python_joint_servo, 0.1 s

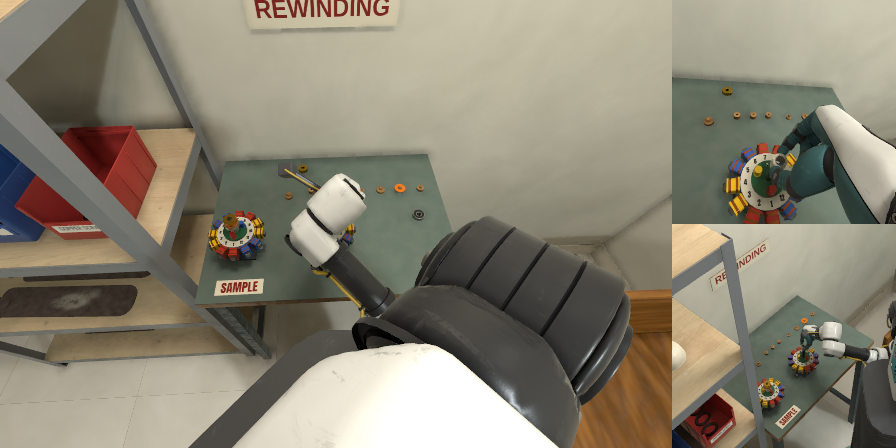R joints -10 10 130 -22 -92 77, 358 -343 977, 33 9 -94, 31 -95 2, 6, tips 15 31 124, 16 60 125, 7 45 63, -10 42 56, -22 42 51. Torso joints 436. Base. Head -45 55. Camera 41 -55 1528, 40 -40 -82, -71 -71 0
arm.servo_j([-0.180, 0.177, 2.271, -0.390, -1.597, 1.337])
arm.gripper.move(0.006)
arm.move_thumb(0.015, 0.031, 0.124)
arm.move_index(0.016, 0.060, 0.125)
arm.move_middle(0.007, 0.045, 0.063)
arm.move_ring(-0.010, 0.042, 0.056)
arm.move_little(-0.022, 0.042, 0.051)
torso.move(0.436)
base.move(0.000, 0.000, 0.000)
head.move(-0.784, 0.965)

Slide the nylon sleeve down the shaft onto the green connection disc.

arm.servo_j([-0.188, 0.172, 2.258, -0.396, -1.579, 1.343])
arm.gripper.move(0.000)
arm.move_thumb(0.017, 0.047, 0.119)
arm.move_index(0.018, 0.045, 0.119)
arm.move_middle(0.006, 0.045, 0.063)
arm.move_ring(-0.011, 0.042, 0.056)
arm.move_little(-0.021, 0.041, 0.051)
